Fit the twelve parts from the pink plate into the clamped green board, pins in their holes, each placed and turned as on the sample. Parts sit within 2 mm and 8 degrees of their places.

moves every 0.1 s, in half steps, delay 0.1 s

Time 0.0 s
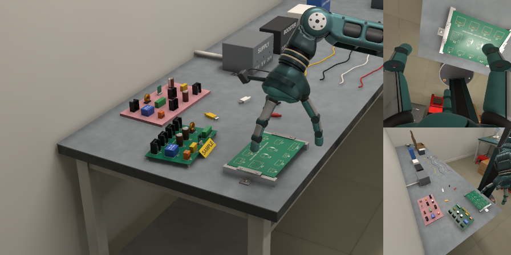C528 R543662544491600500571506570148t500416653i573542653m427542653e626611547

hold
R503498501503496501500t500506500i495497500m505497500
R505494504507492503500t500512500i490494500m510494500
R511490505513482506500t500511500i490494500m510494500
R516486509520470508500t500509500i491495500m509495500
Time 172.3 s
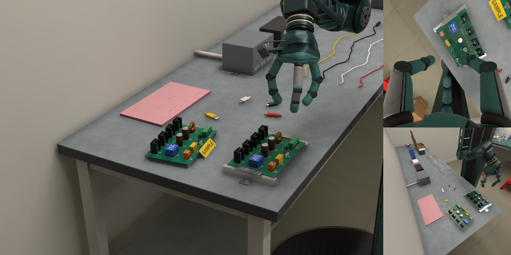C528 R552650561492599488508513599060t500461653i533519653m467519653e598623630

Rt500482499i517510499m483510499
Rt500482499i516510499m484509499
Rt500483499i516509499m485509499
Rt500489500m489506500
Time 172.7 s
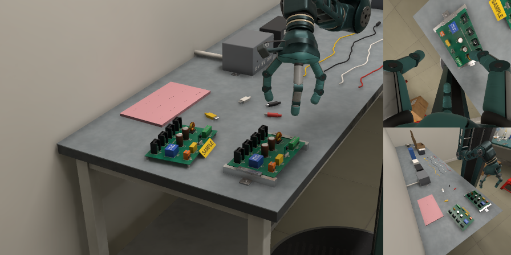C528 R552650561492599488508513599106t500438652i553530653m447530652e598623630

hold
hold
hold
hold
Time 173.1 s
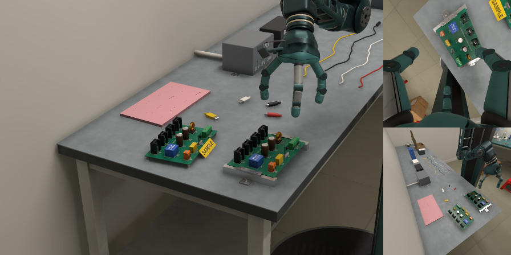C528 R552650561492599488508513599124t500430652i561535652m439535652e598623630

hold
hold
hold
hold
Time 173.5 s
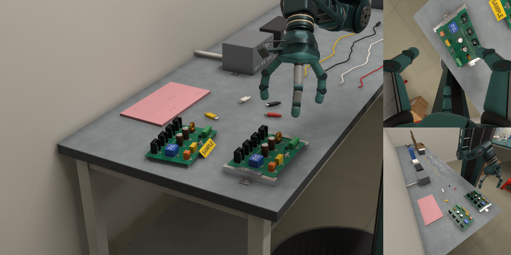C528 R552650561492599488508513599124t500430652i561535652m439535652e598623630

hold
hold
hold
hold
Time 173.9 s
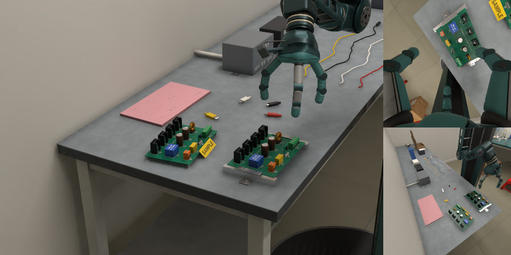C528 R552650561492599488508513599124t500430652i561535652m439535652e598623630

done
